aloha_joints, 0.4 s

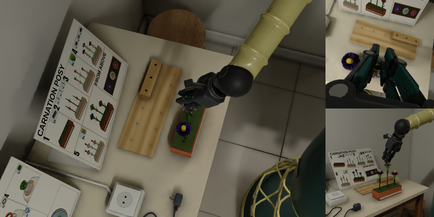R joints 156 31 54 129 -77 -61 85, 587 -52 250, 54 -1 -84, -1 -100 0, 14. Torso joints 439. Base. Camera 451 449 1382, 16 -37 -92, -95 -30 -4
[2.726, 0.545, 0.945, 2.249, -1.337, -1.059, 1.492, 0.12, 0.439, 0.000, 0.000, 0.000]

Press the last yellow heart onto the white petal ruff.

[2.724, 0.543, 0.940, 2.256, -1.346, -1.053, 1.501, 0.00, 0.440, 0.000, 0.000, 0.000]
